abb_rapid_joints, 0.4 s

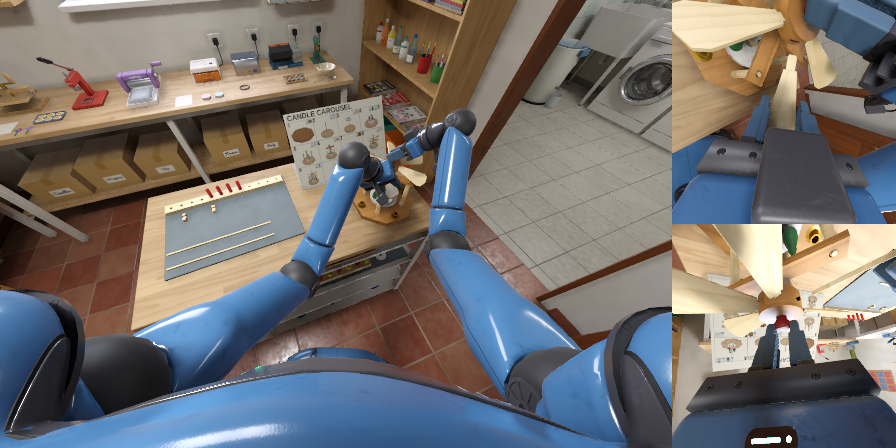R joints 8 47 79 37 -99 -46, 733 -173 1016, 41 54 -73, -80 60 0, 18. L joints -28 38 93 19 -92 37, 614 -155 990, 35 -56 -75, -9 -81 57, 39. Torso joints 582. Base. Camera 103 2 1498, 58 2 -82, 3 -100 0
T_ROB_R: MoveAbsJ [8.0,46.7,79.2,37.1,-99.5,-46.4], vmax, fine, tool0;
T_ROB_R: g_MoveTo 18.0;
T_ROB_L: MoveAbsJ [-28.3,37.5,92.6,19.3,-92.3,37.4], vmax, fine, tool0;
T_ROB_L: g_MoveTo 38.8;
Set_torso [582.3];
Set_base [0.0,0.0,0.0];

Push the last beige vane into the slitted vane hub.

T_ROB_R: MoveAbsJ [8.0,46.7,79.2,37.1,-99.4,-46.4], vmax, fine, tool0;
T_ROB_R: g_MoveTo 0.3;
T_ROB_L: MoveAbsJ [-27.8,38.9,89.7,19.4,-91.0,35.2], vmax, fine, tool0;
T_ROB_L: g_MoveTo 28.8;
Set_base [-0.1,0.1,0.0];
